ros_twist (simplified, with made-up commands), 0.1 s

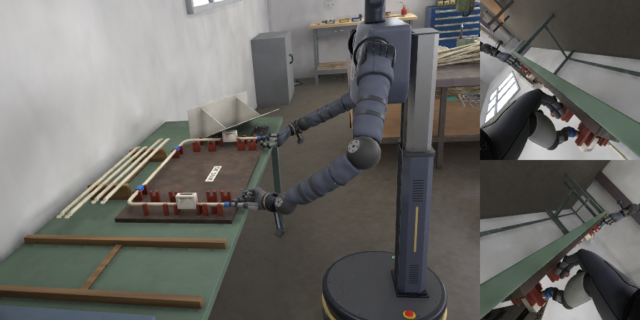R 526 -341 846, 100 -5 0, 5 94 -34, 24, tips 13 28 124, 24 67 125, 7 67 125, -10 41 66, -21 39 59. L 551 312 847, 100 -3 0, 2 94 34, 25, tips 15 -27 124, 23 -67 126, 7 -66 125, -10 -40 66, -21 -39 59. Base. Camera 225 1638 1562, 20 -91 -37, -98 -17 -11

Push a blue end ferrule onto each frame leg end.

right_twist: {linear: {x: -0.002, y: 0.004, z: 0.001}, angular: {x: 0.00, y: 0.00, z: 0.00}}
right_gripper: {position: 0.026}
right_thumb: {thumb_x: 0.014, thumb_y: -0.010, thumb_z: 0.007}
right_index: {index_x: 0.000, index_y: 0.000, index_z: 0.000}
right_middle: {middle_x: 0.000, middle_y: 0.000, middle_z: 0.000}
right_ring: {ring_x: 0.000, ring_y: 0.000, ring_z: 0.000}
right_little: {little_x: 0.000, little_y: 0.000, little_z: 0.000}
left_twist: {linear: {x: 0.000, y: 0.000, z: 0.000}, angular: {x: 0.00, y: 0.00, z: 0.00}}
left_gripper: {position: 0.026}
left_thumb: {thumb_x: 0.000, thumb_y: 0.000, thumb_z: 0.000}
left_index: {index_x: 0.000, index_y: 0.000, index_z: 0.000}
left_middle: {middle_x: 0.000, middle_y: 0.000, middle_z: 0.000}
left_ring: {ring_x: 0.000, ring_y: 0.000, ring_z: 0.000}
left_little: {little_x: 0.000, little_y: 0.000, little_z: 0.000}
cmd_vel: {linear: {x: 0.000, y: 0.000}, angular: {z: 0.00}}
